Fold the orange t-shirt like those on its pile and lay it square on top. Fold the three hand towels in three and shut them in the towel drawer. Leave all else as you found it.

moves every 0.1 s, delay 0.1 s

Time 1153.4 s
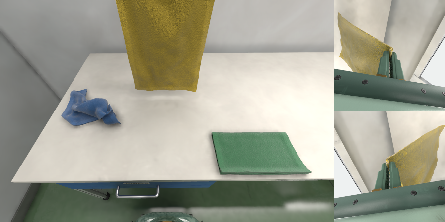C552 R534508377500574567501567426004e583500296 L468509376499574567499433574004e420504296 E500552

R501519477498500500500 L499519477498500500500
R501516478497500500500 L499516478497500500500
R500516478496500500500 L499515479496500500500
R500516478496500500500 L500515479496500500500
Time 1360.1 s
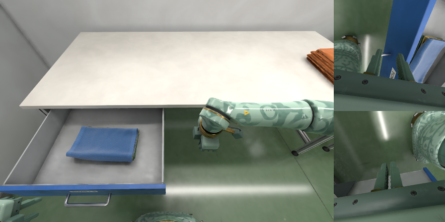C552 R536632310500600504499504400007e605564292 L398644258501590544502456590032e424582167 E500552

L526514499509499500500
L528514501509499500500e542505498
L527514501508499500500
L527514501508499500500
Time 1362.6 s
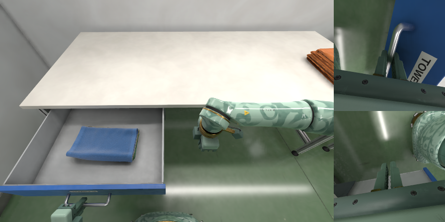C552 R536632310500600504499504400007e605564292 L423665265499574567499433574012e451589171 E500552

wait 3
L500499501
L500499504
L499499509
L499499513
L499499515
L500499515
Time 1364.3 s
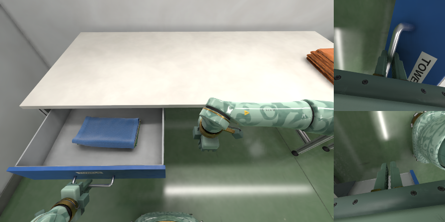C552 R536632310500600504499504400007e605564292 L423665284499575566499434575012e448602184 E500552

L500499522
L500499523
L500499523
L500499523e489510516
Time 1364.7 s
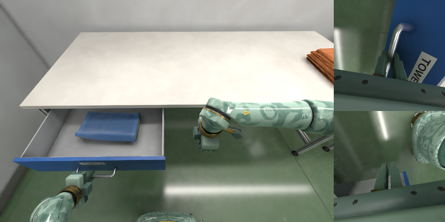C552 R536632310500600504499504400007e605564292 L423665293499575566499434575012e448607191 E500552

L500499523e489510516
L500499524
L500499524
L501499524
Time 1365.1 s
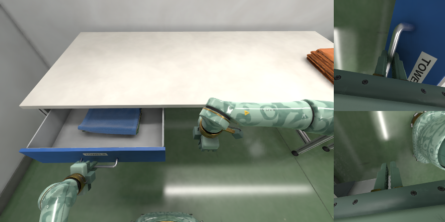C552 R536632310500600504499504400007e605564292 L423664302499575566499434575012e445611199 E500552

L501499523
L501499523
L501499523e501506521
L501499523e502506521
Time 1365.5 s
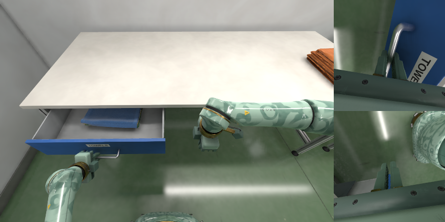C552 R536632310500600504499504400007e605564292 L423664312499575566499434575012e444614208 E500552

L501499523e500505521
L501499522e499505520
L501499522
L501499521
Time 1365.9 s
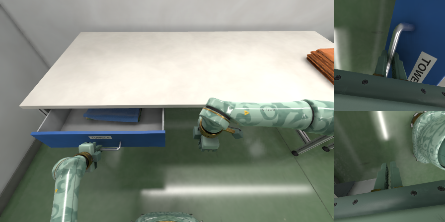C552 R536632310500600504499504400007e605564292 L422664322499575566500434575012e444617218 E500552

L501499520
L501499520
L501499519501500499500
L502499519
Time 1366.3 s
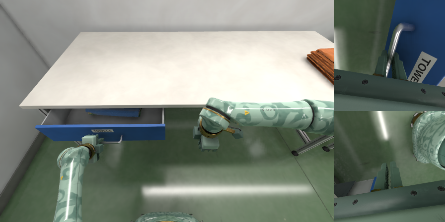C552 R536632310500600504499504400007e605564292 L422664331499575566500434575012e443618226 E500552

L502499518e502500517
L502499517
L502499515
L502499514
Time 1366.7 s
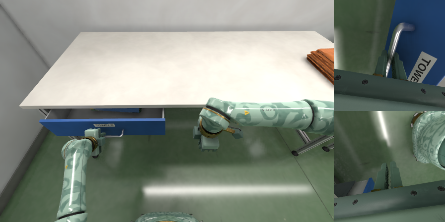C552 R536632310500600504499504400007e605564292 L422664338499575567500433575012e443618233 E500552

L502499513
L502499512
L502499511
L502499507
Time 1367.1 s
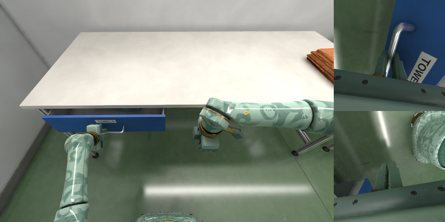C552 R536632310500600504499504400007e605564292 L422664343499575567500433575012e442617238 E500552

hold
hold
L502499504
L502499508
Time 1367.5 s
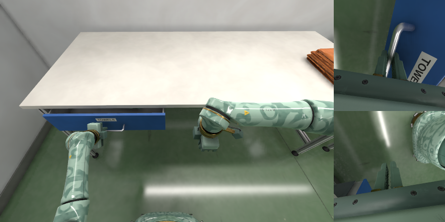C552 R536632310500600504499504400007e605564292 L422664345499575567500433575012e442617239 E500552

L502499512
L501499513
L501499514
L501499515e501497515
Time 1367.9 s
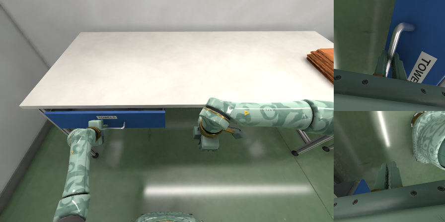C552 R536632310500600504499504400007e605564292 L422664350499574567500433574012e440616244 E500552

L501499515e502497515
L501499514
L501499511
L501499507
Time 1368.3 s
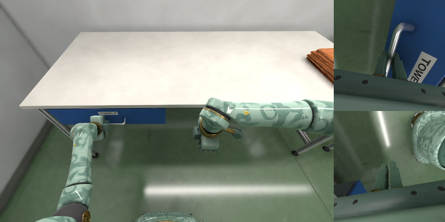C552 R536632310500600504499504400007e605564292 L422664356499574567500433574012e440615250 E500552

L501498505
hold
L500498505
hold
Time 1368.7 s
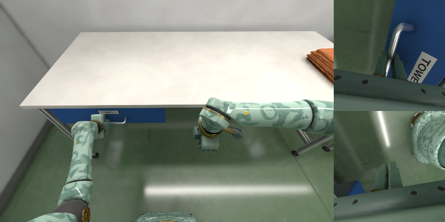C552 R536632310500600504499504400007e605564292 L422664356499575566500434575012e440615250 E500552

L500498505501500500518
L500499504
L500502499
L500502497
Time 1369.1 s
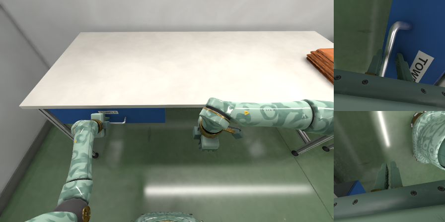C552 R536632310500600504499504400007e605564292 L422664357499574567500433574030e440615251 E500552

hold
hold
hold
hold
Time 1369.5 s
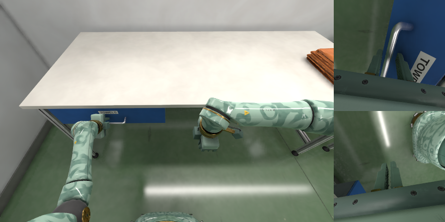C552 R536632310500600504499504400007e605564292 L422664357499574567500433574030e440615250 E500552

hold
hold
hold
L499500499
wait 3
L500493494
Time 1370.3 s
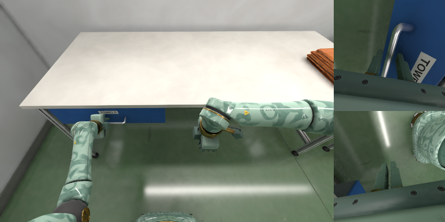C552 R536632310500600504499504400007e605564292 L421664357499574567500433574030e440615250 E500552

L500486488
L500481483
L500480482
L500481483
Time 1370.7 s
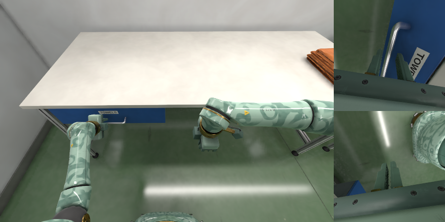C552 R536632310500600504499504400007e605564292 L421658351499574567500433574030e442616244 E500552

L500484486e507502489
L500491492
hold
hold
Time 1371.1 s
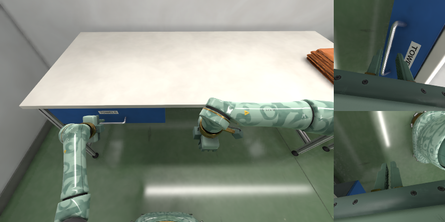C552 R536632310500600504499504400007e605564292 L422653347499574567500433574030e443617241 E500552

hold
L500499499
R500500500500500500540 L500496495499500500530
R500500500500500500540 L500491487497500500500
R500499499500500500535 L501485480495500500500
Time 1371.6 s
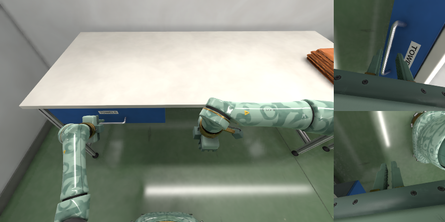C552 R536632310500600504499504400040e605564292 L422652345499575566500434575048e444617239 E500552

R500499499 L501481475494501500500
L502478472493501500500
L502477469491501500500e512499495
L501477469491501500500e507500496
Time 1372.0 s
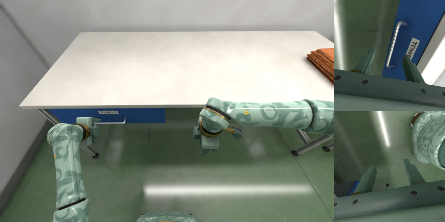C552 R536632310500600504499504400060e605564292 L422644334500581559500441581060e447617236 E500552

L501478470492501500500e498501495
L501480472492501500500e499501497
L501482477493501500500e501500500
L501487484e499500501
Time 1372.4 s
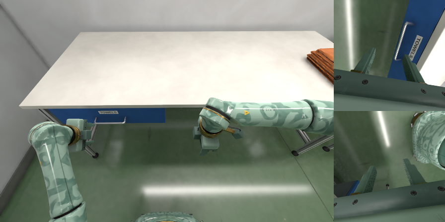C552 R536632310500600504499504400060e605564292 L423635322500587550501450587060e448617234 E500552

L500494493498500500500e498500501
hold
hold
hold
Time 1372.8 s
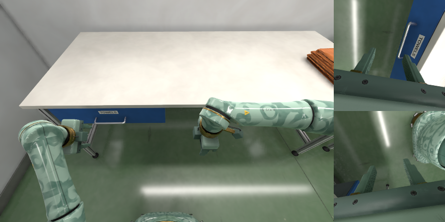C552 R536632310500600504499504400060e605564292 L423632319500588547502453588060e447617234 E500552

hold
hold
L501499500
hold
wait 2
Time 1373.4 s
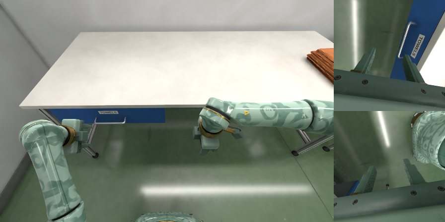C552 R536632310500600504499504400060e605564292 L423632319500588547502453588060e447617234 E500552

hold
hold
hold
hold
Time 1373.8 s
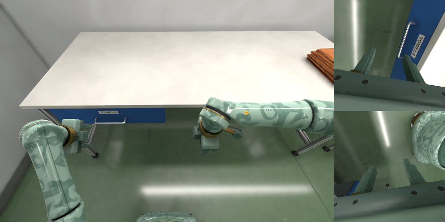C552 R536632310500600504499504400060e605564292 L423632320500588547502453588060e447617234 E500552

hold
hold
hold
hold
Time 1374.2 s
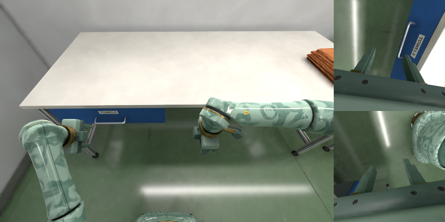C552 R536632310500600504499504400060e605564292 L423632320500588547502453588060e447617234 E500552

done
